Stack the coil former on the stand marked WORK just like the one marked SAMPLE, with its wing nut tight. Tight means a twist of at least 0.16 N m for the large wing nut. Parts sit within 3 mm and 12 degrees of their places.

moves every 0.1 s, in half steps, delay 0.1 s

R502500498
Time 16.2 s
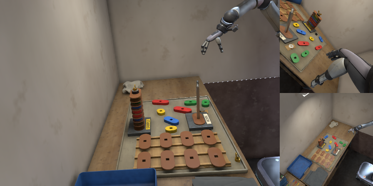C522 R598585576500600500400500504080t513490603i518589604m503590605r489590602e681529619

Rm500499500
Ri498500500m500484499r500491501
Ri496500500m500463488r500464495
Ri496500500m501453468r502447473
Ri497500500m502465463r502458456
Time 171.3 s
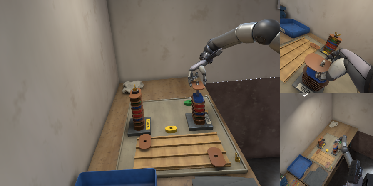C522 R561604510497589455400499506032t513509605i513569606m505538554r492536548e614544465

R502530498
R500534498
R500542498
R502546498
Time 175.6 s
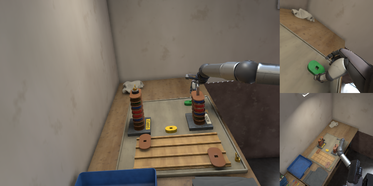C522 R564640562471596502509500600039t513504605i513575606m505537562r492534555e600580467

hold
hold
hold
R500518500t500502500i500498500
R502538500t500503500i500497500
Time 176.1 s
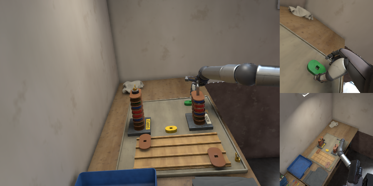C522 R565642562471596503510500599039t513504605i513575606m505537562r492534555e601583468

R502554500500502500500e505544512
R502556500t500503500i500497500e507544509
R502540498t500503500i500497500e505534508
Re504516502
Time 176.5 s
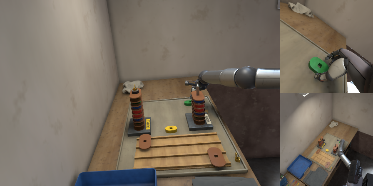C522 R564649563471596503511500599035t513506605i513572606m505537562r492534555e601588469

Rt500502500i500498500
Ri500499500
Rt500502500i500497500
Rt500499500i500501500
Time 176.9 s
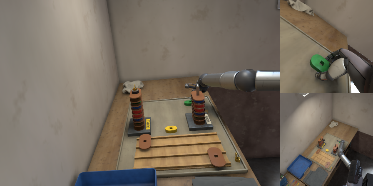C522 R565652563471596503511500599030t513510605i513568606m505537562r492534555e602590470

Rt500503500i500497500
Rt500504500i500495500
Ri500495500
Rt500504500i500495500
Rt500502499i500496499
Rt500506499i501492499m500500499r500500499
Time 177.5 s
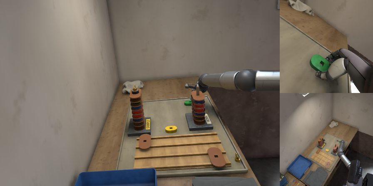C522 R565652563471596503511500599026t513512605i513565606m505537562r492534555e602590470

Rt500511499i501488498m500500497r500500497
Rt500513499i501488498
R500494498t501513498i501488498m500500497
R494470499500498500500t501513498m500500497r500500498
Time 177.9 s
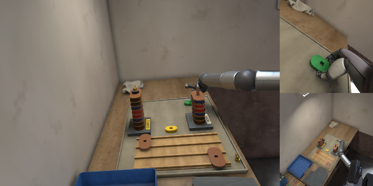C522 R565652563471596503511500599024t513513605i513562605m505537559r492534553e602590470

R488440499500492500500r500500498
R484410497500480500500m500500497r500500498
R482394496500466500500e507428509
R483388491500456500500m500500498r500500498e511422513
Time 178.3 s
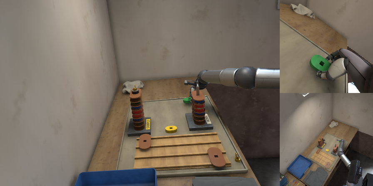C522 R563645563471596502507500600024t513513605i513563606m505537556r492534550e601586470

R485394487500450500500m500500498
R488400483502448500500
R490406479502448502500m500501498r500501499
R492412475500448502500
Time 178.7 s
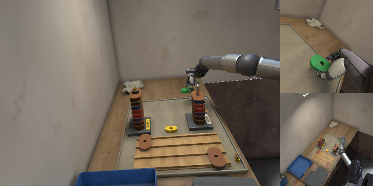C522 R560629561472596495483500598024t513513605i513563606m505537554r492534549e603573471

R495416470500446500500
R497422464500446500500r500501499e525450510
R498424460500446500500
R500430456500448500500
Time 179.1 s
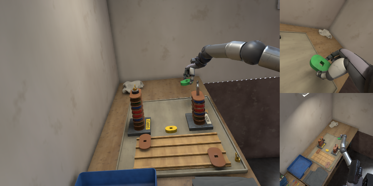C522 R559615557474596487455500589025t513513605i513563606m505538552r492535548e608563473

R502432452500448500500
R505436447500448500500
R507440443500448500500
R509444439500448500500
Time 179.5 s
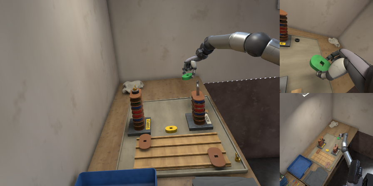C522 R559605549479596480432500573025t513513605i513563606m505538552r492536547e611556473

R508446433500448500500
R510450429500448500500e515466487
R509454423500448500500e511468483
R509458417500446500500e508468477
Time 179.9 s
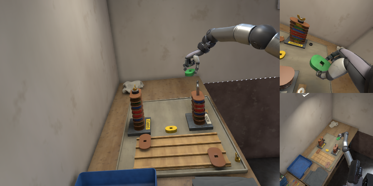C522 R560597539485596475414500551025t513513605i513563606m505538552r492536547e614549471

R506466411500446500500e506468471
R505478401500446500500e503468464
R503492393500450500500e500468456
R501506400498460500500e496474450
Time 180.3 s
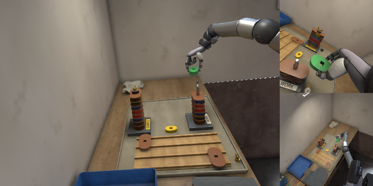C522 R561591526493596472403500524025t513513605i513563606m505538552r492536547e615544466

R500514414498474500500
R501514442500486500500
R501510468
hold
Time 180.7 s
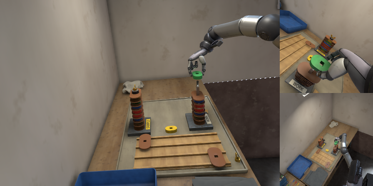C522 R561593512498596471400500507025t513513605i513563606m505538552r492536547e615539459

hold
hold
hold
R500506498496500498500
R498514498494500499500
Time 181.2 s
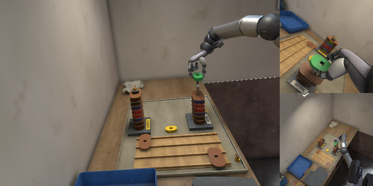C522 R561594511498596471400500506025t513513605i513563606m505538552r492536547e614539458

R498524498
R498532498
R500536498
R502540498
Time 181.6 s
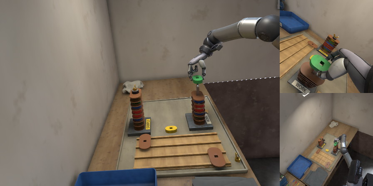C522 R561598511499595469400501506025t513513605i513563606m505538552r492536547e614540459

R502542498
R502544498
R502554498e487522509
R502562498
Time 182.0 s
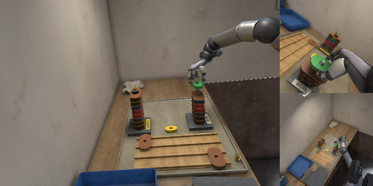C522 R561605511499595468400501506025t513513605i513563606m505538552r492536547e613542460

R502558498
R502546498
R502526498
R502512498
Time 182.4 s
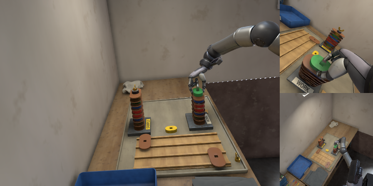C522 R561613511499595468400501506025t513513605i513563606m505538552r492536547e611545462

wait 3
Rt501506499i501494499
R502496498t499500500i500499500
Rt500499500i500502500
R502490500t500498500i500503500
R500468504t500497500i500504500
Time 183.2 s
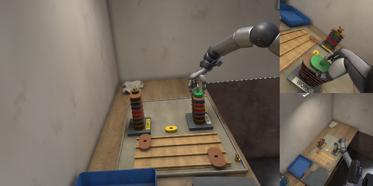C522 R561614510499595468400501506027t513512605i513565606m505538552r492536547e611546462

R501440508t500493500i500508500m500499502r500499502
R502408502498498500500t500491500i500510500m500499506r500499504e513478491
R505390486m500499507r500499504
R505408445496500500500m500499506r500499505
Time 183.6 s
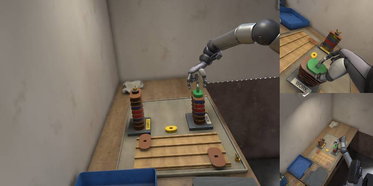C522 R561605512499595468400501505039t513504605i513574606m505537556r492535550e612544462

R504446405t500499500m500500504r500499504
R503494375496500500500m500500503r500500503e505460399
R502530365496500500500r500500502e499472398
R502556365496500500500e498484406
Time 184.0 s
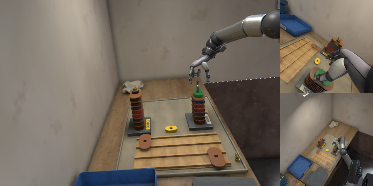C522 R561597498498594466400500505042t513502605i513576606m505537562r492534554e615536451

R501570369494500501500e496492414
R503578373e497500424
R503580375494500501500e496504430
R503582375e496508434
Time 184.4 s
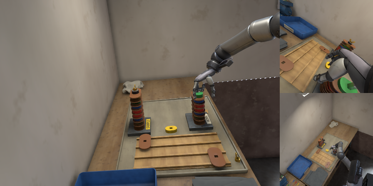C522 R561608477498593464400500506042t513502605i513576606m505537562r492534555e614534436

R501584375494500501500e495512438
R501586377e491518441
R501588379496500498500e489524443
R502590383496500498500e485530445
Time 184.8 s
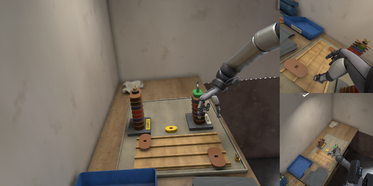C522 R561621458498592461400500506042t513502605i513576606m505537562r492534555e613536426

R504592389496500500500e481536449
R504584407
R504572429498500500500
R502548458
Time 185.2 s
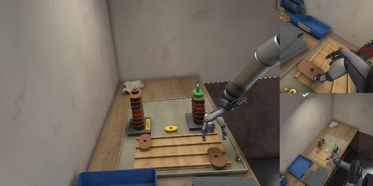C522 R561635441498591460400500506042t513502605i513576606m505537562r492534555e611541418

hold
hold
hold
hold
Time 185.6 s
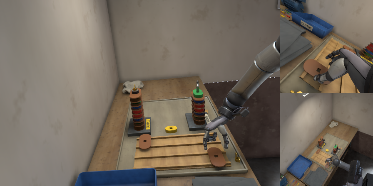C522 R561640438498591459400500506042t513502605i513576606m505537562r492534555e609544416

R502520498t500502500i500498500
R502540498t500503500
R502556498t500502500
R502556498t500502500i500498500
R502540498t500507500i500493500m500500498r500500498
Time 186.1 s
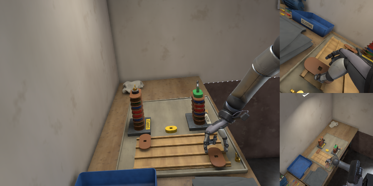C522 R561645438498591459400500506039t513504605i513574606m505537562r492534555e606547417

Rt500501500i500499500m500500501r499500500
Rt500498500i500502500m500500501r500500501
Ri500504500m500500501r500500501
hold
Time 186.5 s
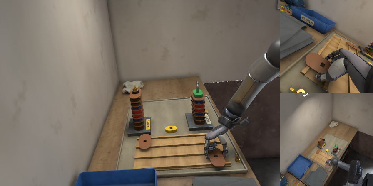C522 R561650437498591459400500505035t513506605i513572606m505536562r491534555e604551418

hold
Rt500503500i500498500
Rt500504500i500492500
hold
Rt500503500i500497500
